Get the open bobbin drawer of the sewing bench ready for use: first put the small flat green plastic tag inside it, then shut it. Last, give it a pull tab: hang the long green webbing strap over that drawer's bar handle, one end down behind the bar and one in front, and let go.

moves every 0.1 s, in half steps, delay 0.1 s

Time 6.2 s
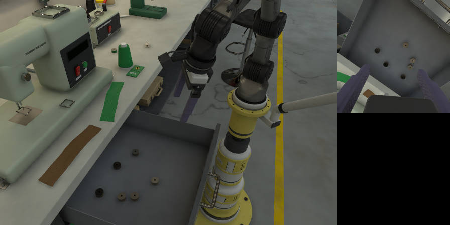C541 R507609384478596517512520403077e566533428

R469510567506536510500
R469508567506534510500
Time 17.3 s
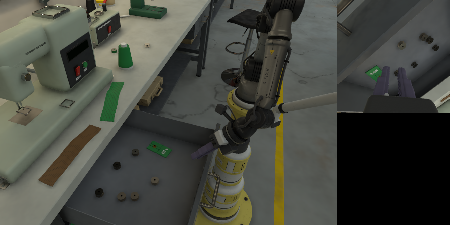C541 R527654372441580511424450459009e576549410

R564514447471522502500
R551534458471522502500
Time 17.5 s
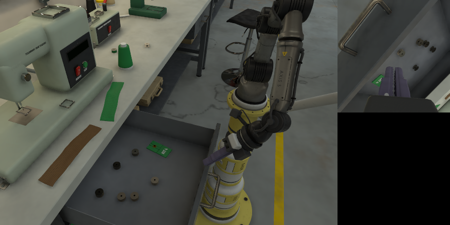C541 R535654365440580507422444471000e580551408

R528560477472520501500
R506574491475518502500
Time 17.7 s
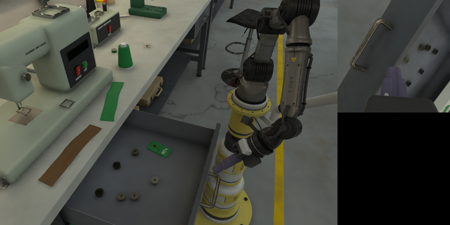C541 R540659361440580503421441484000e582555405

R489562502481514500500
R483540506488508500500
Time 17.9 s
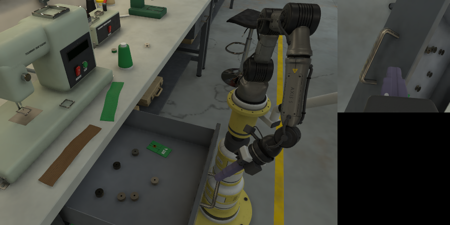C541 R540667361439580501421440495000e581559403

R487520506494502499500
hold
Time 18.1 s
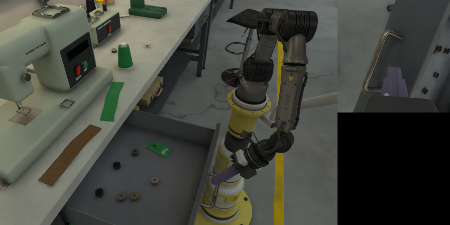C541 R538671361439580499420439499000e580561402

hold
hold
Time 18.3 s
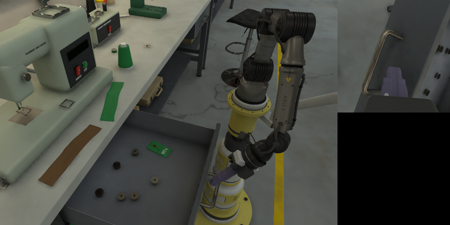C541 R537671362440580499420440499000e580561403

R482500505
R463500512
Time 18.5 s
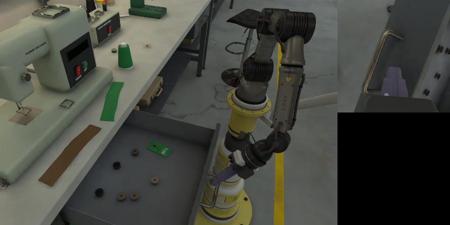C541 R537671362440580499420440499000e579561403

R445500521501502502500
R426500526
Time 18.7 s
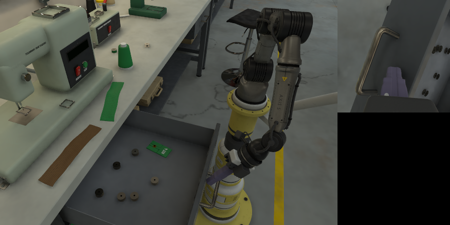C541 R532671363440580499420440499000e576560404

R412500530500502504500
R406500534500502504500
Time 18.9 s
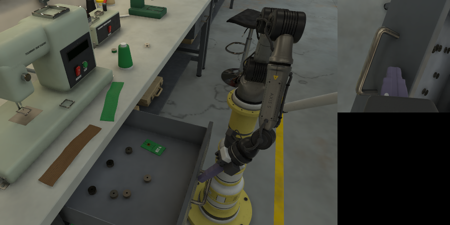C541 R523671366439579500421439499000e571561406

R401498535500502504500
R401498535500502504500
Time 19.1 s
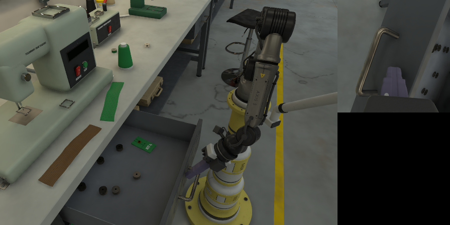C541 R513671370438579500421438500000e566562408

R401498535500504504500
R403500534500504504500
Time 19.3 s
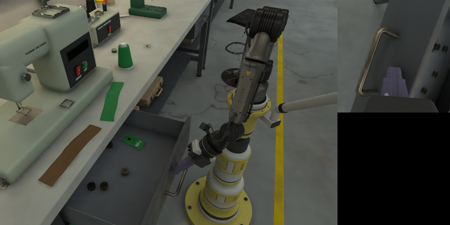C541 R502671374437578500422437500000e560563410

R403500534
R403500534500502504500
